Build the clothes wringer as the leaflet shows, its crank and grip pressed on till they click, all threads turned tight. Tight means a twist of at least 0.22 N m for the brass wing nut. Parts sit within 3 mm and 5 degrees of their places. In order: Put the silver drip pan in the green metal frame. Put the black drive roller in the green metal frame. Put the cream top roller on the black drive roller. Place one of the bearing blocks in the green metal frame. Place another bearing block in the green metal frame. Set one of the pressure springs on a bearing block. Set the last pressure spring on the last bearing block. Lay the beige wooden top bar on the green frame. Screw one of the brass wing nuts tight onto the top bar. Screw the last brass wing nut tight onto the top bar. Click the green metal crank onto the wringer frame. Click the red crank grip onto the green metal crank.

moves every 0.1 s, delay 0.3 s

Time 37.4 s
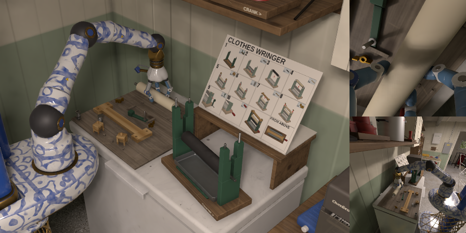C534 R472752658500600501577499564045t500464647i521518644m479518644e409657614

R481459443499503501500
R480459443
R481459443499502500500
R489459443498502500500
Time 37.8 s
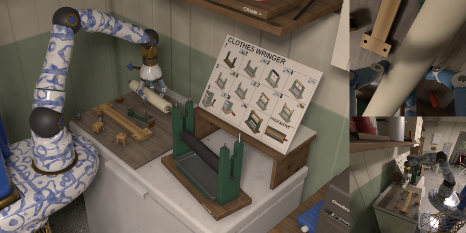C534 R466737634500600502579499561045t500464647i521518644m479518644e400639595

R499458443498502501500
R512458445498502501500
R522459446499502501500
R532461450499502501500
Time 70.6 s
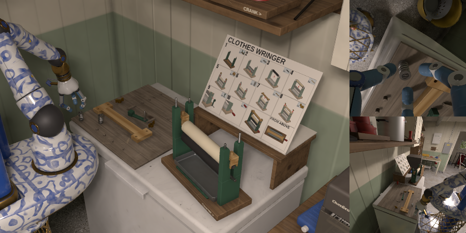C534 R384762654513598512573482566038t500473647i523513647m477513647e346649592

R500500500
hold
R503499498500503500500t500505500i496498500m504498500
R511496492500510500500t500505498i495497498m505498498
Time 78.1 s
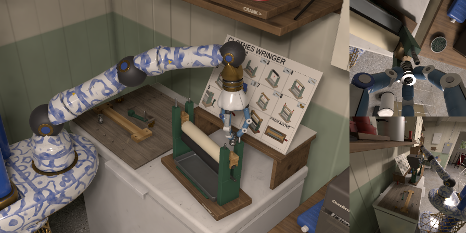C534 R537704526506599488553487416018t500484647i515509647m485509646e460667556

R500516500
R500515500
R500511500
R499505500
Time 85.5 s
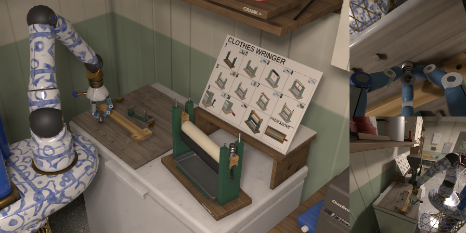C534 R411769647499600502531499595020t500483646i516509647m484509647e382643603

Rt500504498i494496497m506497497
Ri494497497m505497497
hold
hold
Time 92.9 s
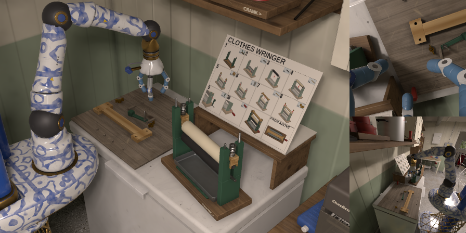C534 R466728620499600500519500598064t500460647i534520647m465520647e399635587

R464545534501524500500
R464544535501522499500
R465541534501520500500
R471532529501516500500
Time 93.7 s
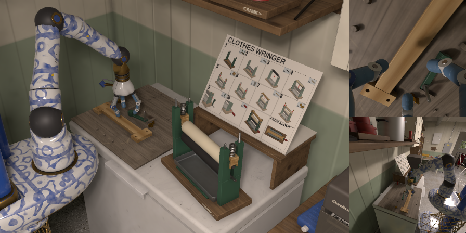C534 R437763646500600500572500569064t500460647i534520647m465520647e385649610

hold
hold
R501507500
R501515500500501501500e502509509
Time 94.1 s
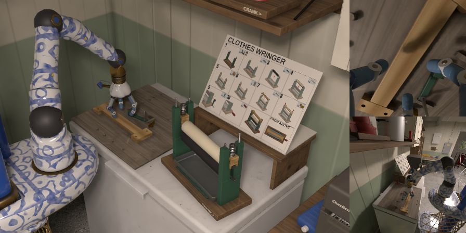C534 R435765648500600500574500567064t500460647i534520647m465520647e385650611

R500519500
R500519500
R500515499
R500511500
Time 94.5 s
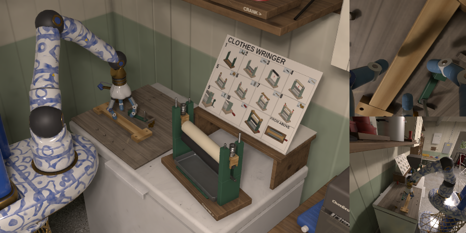C534 R435769648499600500575500567064t500460647i534520647m465520647e386653614

R500506500
hold
hold
hold
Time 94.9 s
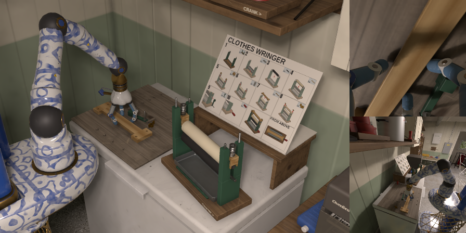C534 R435775648499600500575500567064t500460647i534520647m465520647e387655616

Rt500506500i495497500m505497500
Rt500511500i490494500m510494500
Rt500512500i489494500m511494500
Rt500501500i499499500
Rt500505498i497496498m503496498
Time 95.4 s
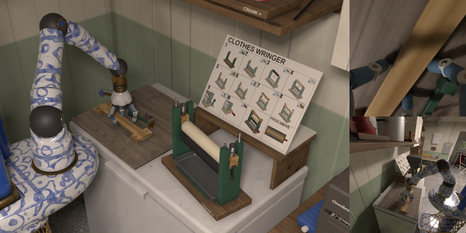C534 R435775648499600500575500567059t500463647i532519647m467519647e388655616

Rt500510496i493492496m506492496
Rt500514496i489490495m508491495
Rt500513496i491491496m508491496
Ri494491497m506491497
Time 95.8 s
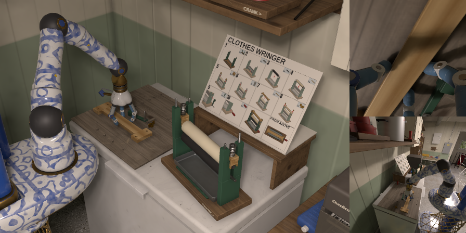C534 R435775648499600500575500567049t500465647i527517646m474517647e388655616

Rt500512496i496491497m504490497
Ri497490497
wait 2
Ri498490498m502490498
R500497499
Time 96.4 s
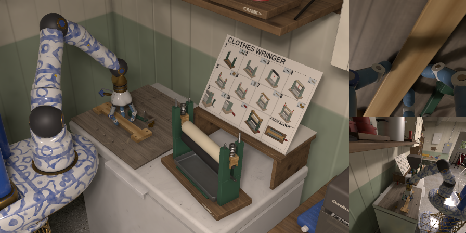C534 R435775648499600500575500567045t500465647i523516645m476516645e388655616

R501484497
R503469492
R507457480500501500500t500514496i499491498m501491498
R512453467500502500500
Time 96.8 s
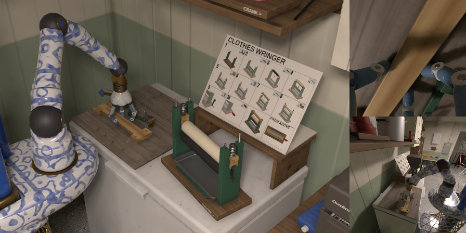C534 R435773648499600500575500567045t500464647i524515645m476515645e387654615

R517455454500503500500e500470461
R520459445499503500500
R522461442499503500500
R523460441499504501500
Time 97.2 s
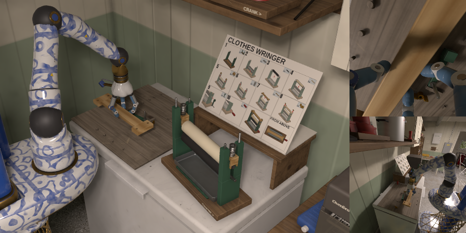C534 R440755635500600502576499565045t500464647i524515645m476515645e387641601

R523460442498504501500
R523459443498503500500
R526459445499503500500
R529459446
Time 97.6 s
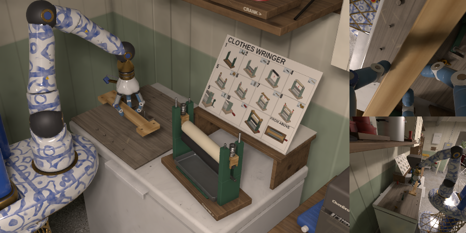C534 R449739611499600502579500561045t500464647i524515645m476515645e390631579

R534460448498502500500e516498447
R539460450498502500500e513501465
R542460454e518504470
R545462456499501500500
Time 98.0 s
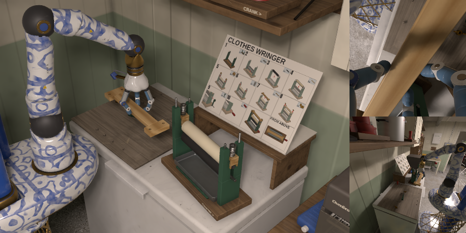C534 R462722589499600502581499559045t500464647i524515645m476515645e397627552

R549464457
R552466459499501499500
R556469463499502499500i492494497m508494497
R559474467
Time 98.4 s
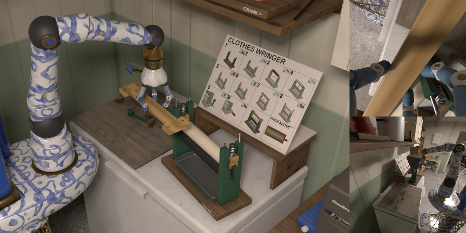C534 R480706571499600502581500558045t500464647i524515645m476515645e408630537

R560485473499502500500e555530493
R558496481499503499500
R548506492i496492497m504492497
R537511499499502499500
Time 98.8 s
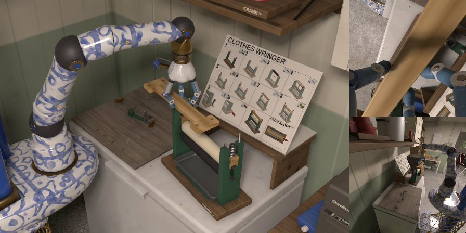C534 R504696557498600502583500556042t500465647i521516645m479516645e429641528

R521508502
Ri498491498m503492498
hold
hold
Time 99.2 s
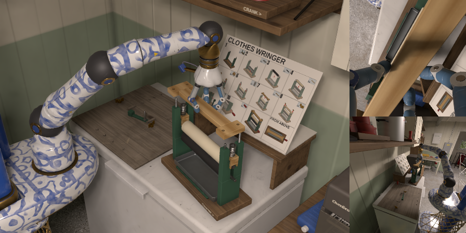C534 R520700556498600502584501554042t500465647i520516644m479515644e445652531

R500499500499500499500m502491498
R500499500
R500501500499500500500
R502507501499501502500i495494497m505494497
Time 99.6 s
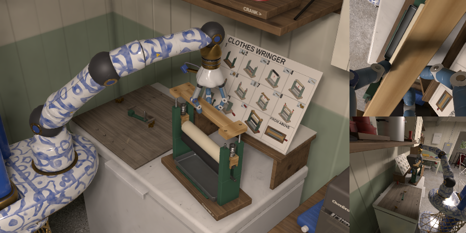C534 R520700556499600501584500554042t500464647i521515644m479515644e444652531

R502509501498501502500
hold
hold
R500499500
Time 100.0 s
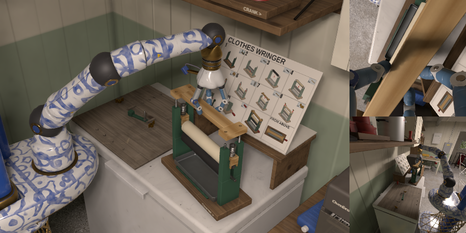C534 R521702556497600499585503553041t500465647i520516644m480516644e446653532

Ri497493498m503493498
R500500500500499501500
hold
R500500500501499501500
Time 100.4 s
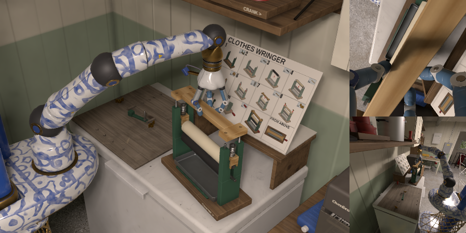C534 R521703556497600499585503553041t500465647i519516644m480516644e446653532

hold
R499499500
hold
hold
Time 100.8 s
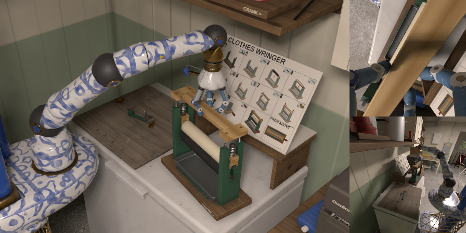C534 R521703556496600500584504554041t500465647i519516644m480516644e447654532

hold
R500502500499500501500i498492498m502492498
R499504500
R500506500
R500505500
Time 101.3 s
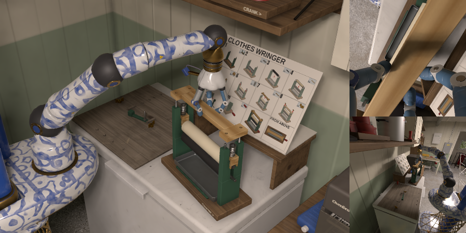C534 R521703556496600499584504554041t500465647i519516644m480516644e447654532

R500503500
hold
hold
hold
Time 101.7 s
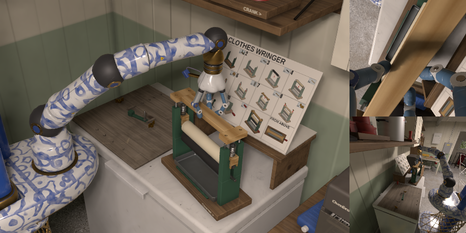C534 R521705556495600499584505554041t500465647i520516644m480515644e447654532

R500508500
R500516500
R499518500
R499513500500500499500
R500507500
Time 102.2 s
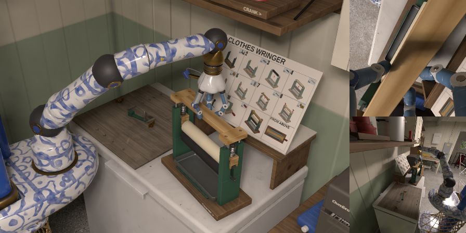C534 R521708556495600499584505554041t500465647i520516644m480515644e447654531

hold
hold
Rt500507498i499496499m501496499
Rt500501500i500501500m500500501
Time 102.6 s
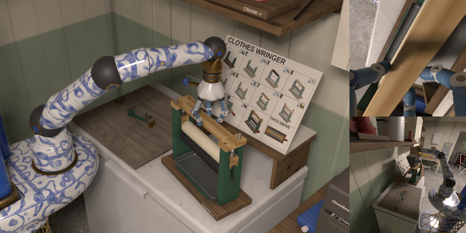C534 R521713556496600499584504554041t500465647i520515644m480515644e446654530

Rt500499500i501501500m499500500
R499500500t500499500i502501500m498501500
Rt500498500i503500500m497501500
R500500500t500498500i503501500m497501500
Rt500498500i503501500m497501500
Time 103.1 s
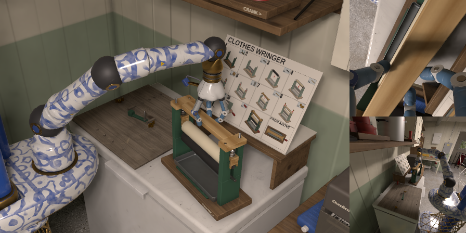C534 R521713556496600499584504554043t500463647i520517644m480516644e446654530

R500500500t500499500
Rt500502500i506501502m494501502
R499499500i507501502m493501502
Ri507501502m493501502
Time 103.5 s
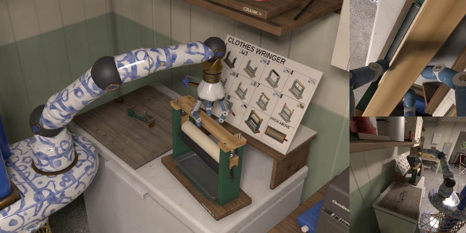C534 R521713556496600499584504554049t500461647i523518644m477518644e446654529

hold
R499498499
R499495499
R500490500
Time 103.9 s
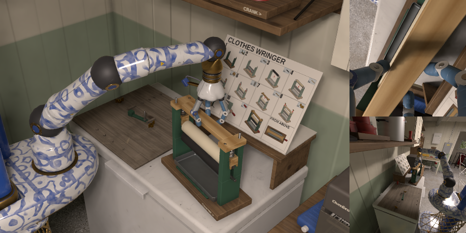C534 R520713556496600499584504554056t500462647i530519646m470518646e446654529

R500486501
R500482500
R499478500i501500500m499500500
R499481500
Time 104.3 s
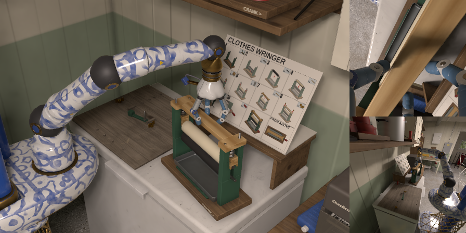C534 R520710556496600499584504554058t500463647i531519646m469519646e446654530

R500490500
hold
R500500500
hold
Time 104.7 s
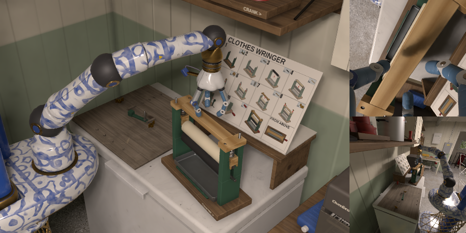C534 R520702556496600499584504554058t500463647i532519646m468519646e446653532

R498494501t500506499i496497500m504497500
R497485502t500512499i491494500m509494500
R491482505t500512500i491494501m510494501e493491506
R482486509500499500500t500501500i499500500m501500500e485485502
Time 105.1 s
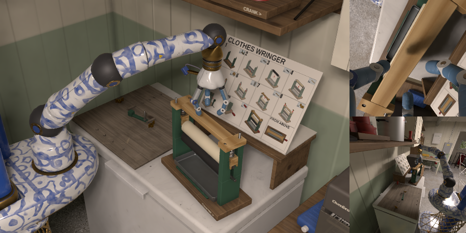C534 R520702556496600499584504554058t500463647i532519646m468519646e446653532

R470492515500498500500t500504499i495497498m506497498e474478497
R458498522501497500500t500502500i498499500m503498500e463472495
R448502527501496500500t500502499i497498499m503498499e454469499
R442504530501495500500t500505499i493496498m507496498e449469505
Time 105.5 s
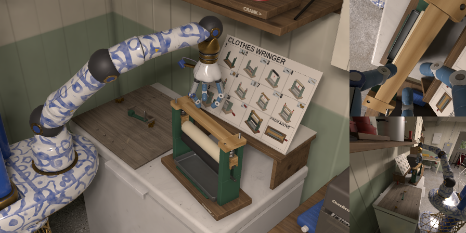C534 R515696559497600498583504555041t500472646i525515647m475514647e439647533

R439503531501495501500t500510497i488493495m512493495e447471513
R439503531501496501500t500510497i488493495m512493495
R446504528501496501500t500497502i504502503m496502503
R459504523501497501500
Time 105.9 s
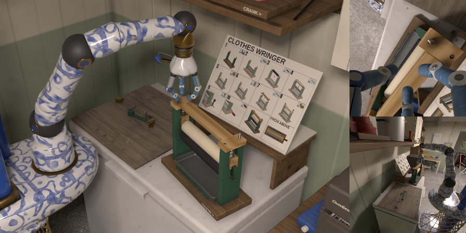C534 R493697570498600499580502560029t500477645i519511645m481511645e418634535

R469505519501498502500i508505504m491505504e471493522
R473505517501498502500e486499496
R469506520501497501500e494501479
R461509530501496500500e496502478
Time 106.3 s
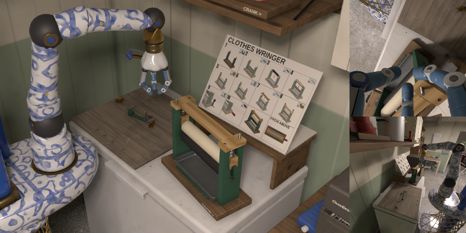C534 R472698581498600499577502564027t500478646i519511646m482510646e399627547

R455514542500496500500e497501490
R457519549500496501500
R464523552501496501500
R471526555502495500500
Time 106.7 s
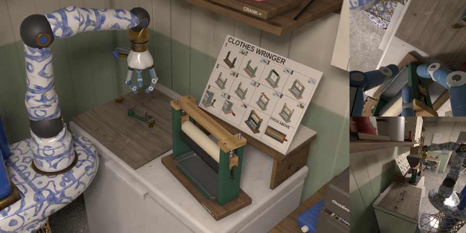C534 R458702591498600499574502567031t500476647i521512646m479512647e397628540

R476528557501495500500
R480530558501496500500
R483531558502496500500
R484532558502496500500
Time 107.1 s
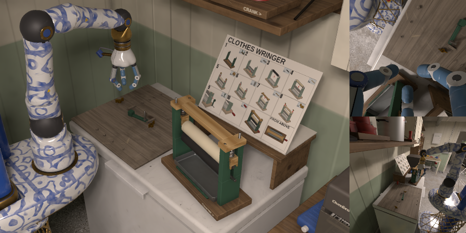C534 R443712613498600499570502572032t500476647i521512646m479512647e394627557

R485532558502496499500e485519560
R485532559502496499500e487523557
R484532559502496499500
R485533558502496500500
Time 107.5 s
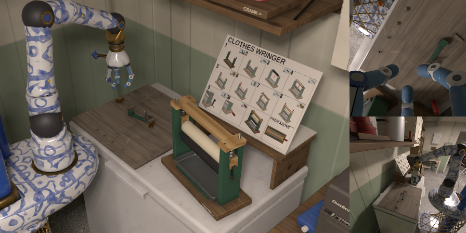C534 R435725636498600498566503575032t500476647i521512646m479512647e387632584

R487535557502496500500
R490538555502496499500
R493543552502497499500
R497547548502497500500
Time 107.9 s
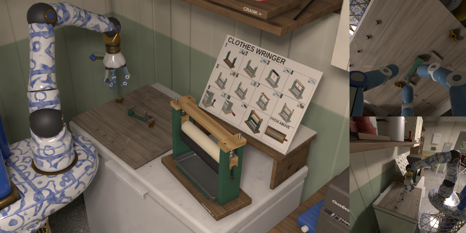C534 R429739660498600498562502579032t500476647i521512646m479512647e385645605

R500547542502497500500e506544535
R502540532
R502528521502498499500
R502514510
